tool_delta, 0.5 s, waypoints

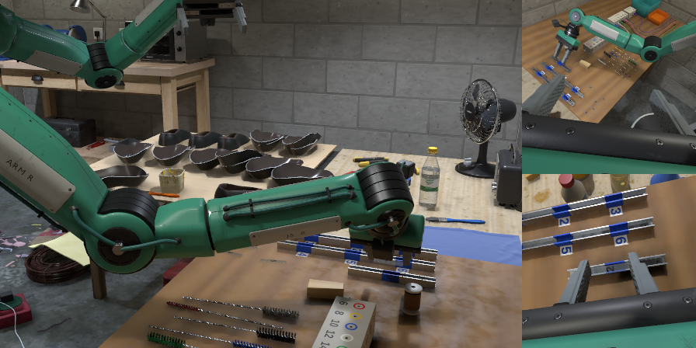R 220 428 883, 22 76 61, 94 1 -35, 49. L -96 62 1200, 22 48 -85, -97 1 -24, 110. Camera 479, 0 30 95, 100 0 0

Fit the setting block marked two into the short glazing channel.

R500503503500500499490 L500501500500500500500
